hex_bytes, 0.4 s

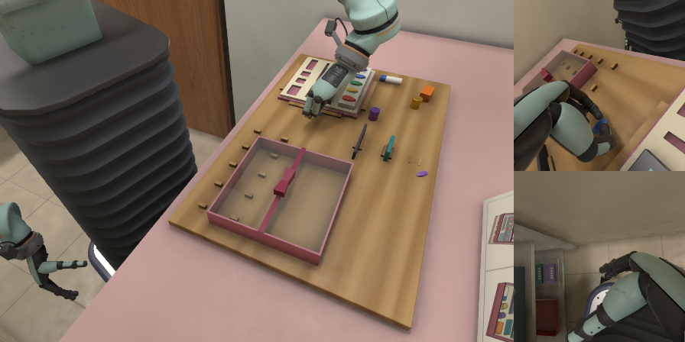R -427 704 312, 88 47 -3, -44 80 -41, 81, tips 13 -10 103, 18 89 104, 3 90 105. L 108 421 540, -13 98 14, 64 -3 77, 3, tips 16 -27 90, 15 -48 91, 5 -38 53. Base. Camera 1255, -2 74 67, 100 2 0

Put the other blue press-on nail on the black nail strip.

8008008008008008000008008008008008008008008008008348767BA8097FE7CEFFF800800800800800800800800800800800800
